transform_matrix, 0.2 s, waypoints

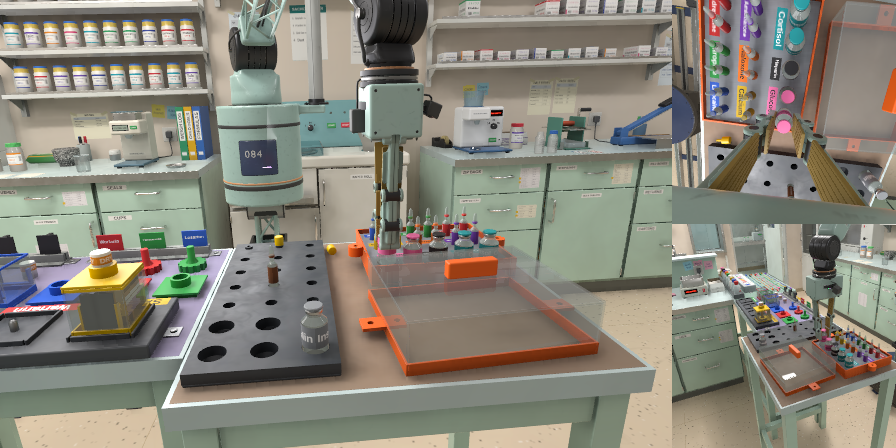R 894 280 85, -1 -1 -100, 100 -1 -1, 31. Base. Camera 1572 137 306, -96 8 -29, 9 100 -3
matrix: 0.009 1.000 -0.006 0.894 1.000 -0.009 -0.006 0.280 -0.006 -0.006 -1.000 0.085; gripper: 0.031
base: 0.000 0.000 0.000

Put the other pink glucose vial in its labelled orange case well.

matrix: 0.009 1.000 -0.002 0.895 1.000 -0.009 -0.005 0.280 -0.005 -0.002 -1.000 0.070; gripper: 0.026
